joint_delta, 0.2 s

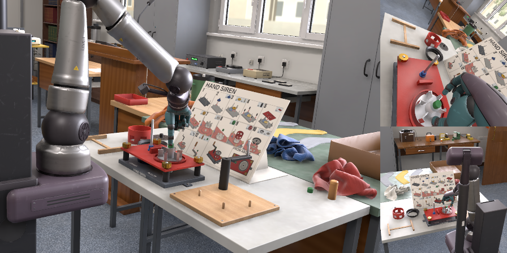R joints -33 10 -46 123 62 49 -105, 434 53 116, 3 5 -100, 63 77 6, 31, tips 15 15 124, 15 79 125, 7 44 69, -10 40 61, -21 39 55. Torso joints 590. Base. Camera -405 -1067 489, 61 75 -23, 78 -61 8

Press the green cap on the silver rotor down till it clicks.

R503478485505446503522499t500500500i500500500m500500505r500500502l500500502 B500500500
